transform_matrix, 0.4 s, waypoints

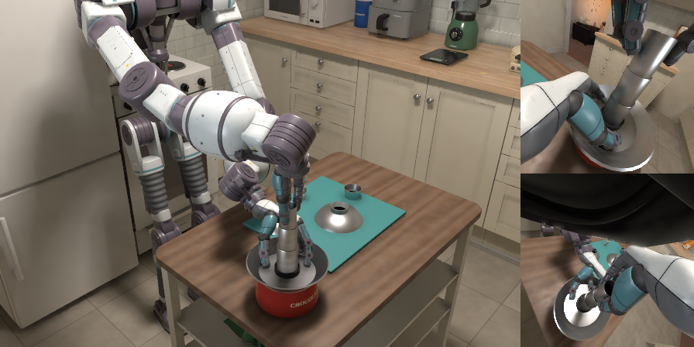R 828 -193 266, 4 -3 -100, -58 81 -4, 41, tips 21 26 153, 30 87 155, 6 89 154. L 817 -183 103, 60 -48 -64, -63 -78 0, 54, tips 25 -7 153, 23 -108 155, 9 -54 91. Base. Camera 1543 -893 929, -66 57 -49, 66 75 -1
right matrix: -0.811 -0.584 0.037 0.828 -0.585 0.810 -0.028 -0.193 -0.014 -0.045 -0.999 0.266; gripper: 0.041; thumb: 0.021 0.026 0.153; index: 0.030 0.087 0.155; middle: 0.006 0.089 0.154
left matrix: 0.496 -0.630 0.598 0.817 -0.405 -0.776 -0.483 -0.183 0.768 -0.003 -0.640 0.103; gripper: 0.054; thumb: 0.025 -0.007 0.153; index: 0.023 -0.108 0.155; middle: 0.009 -0.054 0.091
base: 0.000 0.000 0.000

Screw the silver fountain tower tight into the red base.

right matrix: -0.811 -0.583 0.036 0.829 -0.584 0.811 -0.029 -0.193 -0.012 -0.044 -0.999 0.265; gripper: 0.034; index: 0.030 0.078 0.155; middle: 0.006 0.081 0.154
left matrix: 0.505 -0.634 0.586 0.818 -0.408 -0.773 -0.485 -0.182 0.761 0.005 -0.649 0.094; thumb: 0.021 -0.007 0.153; index: 0.021 -0.108 0.155
